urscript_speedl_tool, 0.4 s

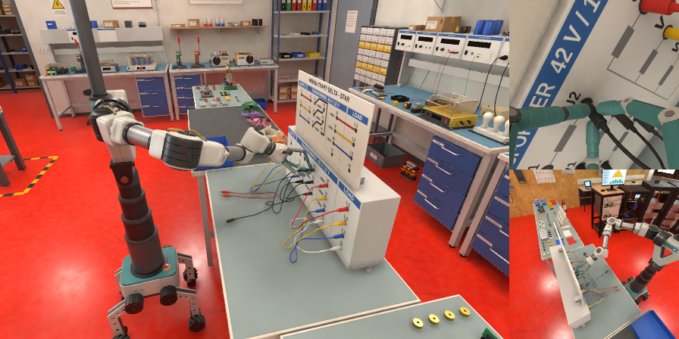R 225 591 1083, 80 57 18, -56 82 -12, 10, tips 0 -11 196, 10 4 198, -11 5 198. Base. Camera 1619, -1 48 88, 100 1 0

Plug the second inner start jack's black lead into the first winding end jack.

speedl(in_tool([-0.003, 0.030, -0.039, 0.95, 0.01, 0.00]), a=5)
rq_move(219)
set_thumb([0.000, -0.044, 0.018])
set_index([0.057, 0.038, 0.024])
set_middle([-0.058, 0.035, 0.025])
set_base([0.000, 0.000, 0.000])
